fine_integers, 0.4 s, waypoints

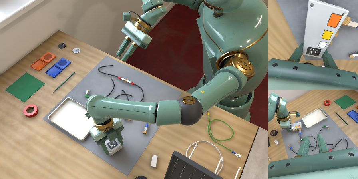R 608 169 230, 59 42 -68, 57 -82 -1, 25. L 654 454 29, -18 28 -94, -84 -55 0, 54. Camera 594 825 885, -3 -60 -80, -100 5 0
60751,16944,22986,-25534,-7972,-10998,2478,65400,45434,2936,-25925,13972,4425,5446

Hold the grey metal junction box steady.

60723,16985,22733,-25734,-7616,-11071,2478,65470,44477,9234,-25866,14235,4143,4431
